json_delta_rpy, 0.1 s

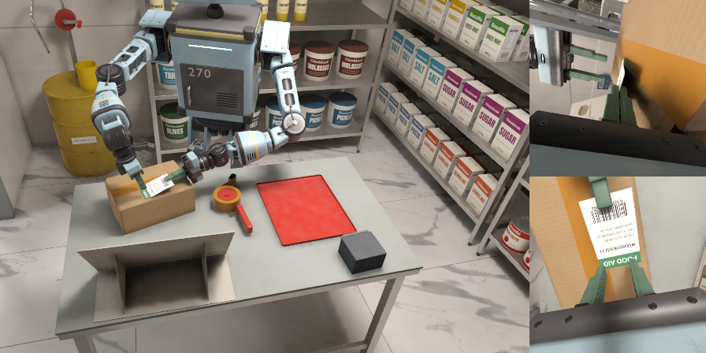R 581 -147 167, -16 22 -96, 78 62 1, 36. L 519 -67 148, 61 -76 -21, -12 18 -98, 0. Base. Camera 1684 365 1124, -79 -6 -61, -12 99 6

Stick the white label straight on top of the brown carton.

{"right": {"position": {"x": -1.0, "y": 1.3, "z": -9.5}}, "left": {"position": {"x": -0.1, "y": 0.0, "z": -2.6}}}
